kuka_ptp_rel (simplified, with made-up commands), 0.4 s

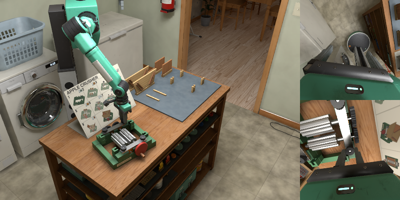R joints 27 114 -84 98 -64 36 127, 200 -745 108, 1 0 -100, -42 91 0, 29. L joints 108 68 -77 137 -63 105 -107, 352 279 429, -1 0 -100, 0 -100 0, 110. Torso joints 789. Base. Camera 69 -2018 1138, 18 80 -58, 98 -22 0

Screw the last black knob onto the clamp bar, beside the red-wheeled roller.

R: PTP_REL {A1 -4.06, A2 0.43, A3 1.83, A4 0.28, A5 2.45, A6 -2.20, A7 23.92}
R: GRIP(43.7)
L: PTP_REL {A1 0.08, A2 0.04, A3 0.06, A4 0.07, A5 0.11, A6 0.03, A7 0.06}
